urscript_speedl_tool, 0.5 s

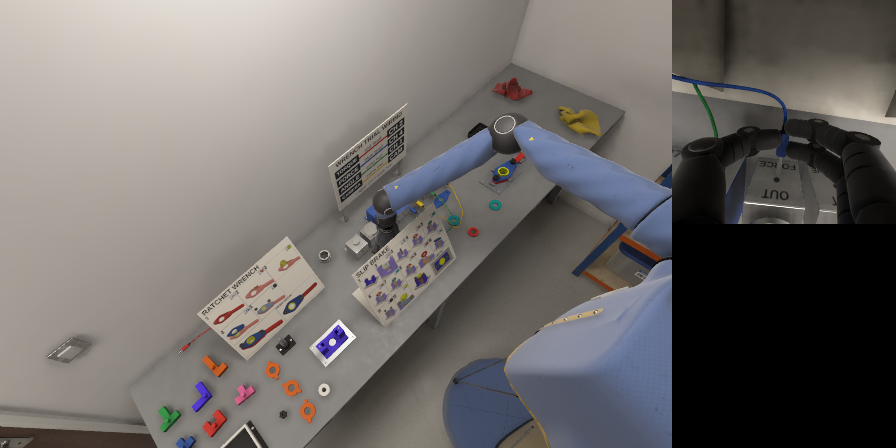R 19 1403 715, 1 100 0, -69 0 -73, 3, tips 0 -14 158, 15 10 159, -15 13 160. Base. Camera 2245, -12 85 52, 99 14 0

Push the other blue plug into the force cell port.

speedl(in_tool([-0.015, -0.003, -0.001, -0.01, 0.05, 0.00]), a=5)
rq_move(255)
set_thumb([0.000, 0.000, 0.000])
set_index([0.000, 0.000, 0.000])
set_middle([0.000, 0.000, 0.000])
set_base([0.000, 0.000, 0.000])
